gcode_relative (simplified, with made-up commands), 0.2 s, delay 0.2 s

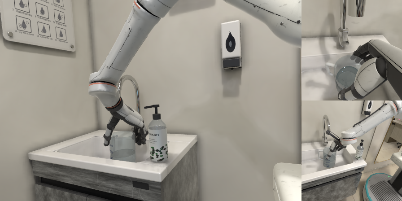R 710 -313 142, 43 -17 -89, -47 -88 -6, 110, tips 21 0 177, 30 131 178, 6 132 178, -18 133 173, -39 135 151. Camera 225 355 350, 45 -89 -6, -89 -45 -6

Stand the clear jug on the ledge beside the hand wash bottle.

G91 G1 X0.0 Y0.0 Z0.0 A0.0 B0.0 C0.0 S88.7
M100 (thumb) 0.2 6.7 1.6
M100 (index) -0.9 -12.6 0.9
M100 (middle) 0.0 -1.4 0.1
M100 (ring) 0.0 -4.3 0.0
M100 (little) 0.9 -4.4 1.1
